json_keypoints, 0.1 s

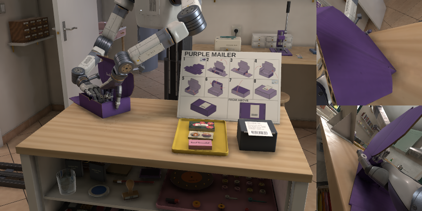R 503 33 -12, 7 53 -85, 14 84 53, 5, tips 97 77 61, 20 94 124, 3 100 127, -14 91 121, -39 126 82. L 539 203 41, 14 8 -99, 8 99 9, 37, tips 15 -20 124, 23 -72 125, 6 -72 125, -10 -41 65, -21 -39 59. Base. Camera 1350 1331 541, -65 -68 -34, -72 70 -1
{"right": {"points": [494.9, -30.0, 89.8, 501.6, 22.5, -18.7, 505.3, 43.6, -5.3], "thumb": [96.5, 76.7, 61.2], "index": [20.3, 94.1, 123.9], "middle": [3.3, 100.0, 127.3], "ring": [-13.6, 91.4, 121.4], "little": [-38.6, 126.0, 81.6]}, "left": {"points": [522.8, 193.4, 159.1, 541.5, 231.5, 43.4, 536.8, 175.2, 38.0], "thumb": [14.8, -20.5, 124.3], "index": [23.3, -72.1, 125.2], "middle": [6.3, -72.3, 124.8], "ring": [-9.9, -40.5, 64.9], "little": [-21.3, -39.4, 58.7]}, "base": [0.0, 0.0, 0.000]}

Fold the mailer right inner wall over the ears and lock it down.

{"right": {"points": [497.1, -28.9, 81.5, 500.9, 24.1, -26.6, 504.3, 41.4, -16.0], "thumb": [93.9, 79.8, 61.3], "index": [21.0, 91.8, 124.5], "middle": [3.9, 97.6, 127.9], "ring": [-13.6, 89.0, 121.6], "little": [-38.7, 125.8, 82.2]}, "left": {"points": [521.5, 189.3, 154.1, 542.7, 223.1, 39.2, 539.5, 184.4, 33.9], "thumb": [15.8, -30.3, 122.3], "index": [23.3, -68.2, 124.2], "middle": [6.3, -69.4, 123.8], "ring": [-9.9, -40.5, 62.1], "little": [-20.6, -39.4, 56.6]}, "base": [-0.1, 0.1, 0.000]}
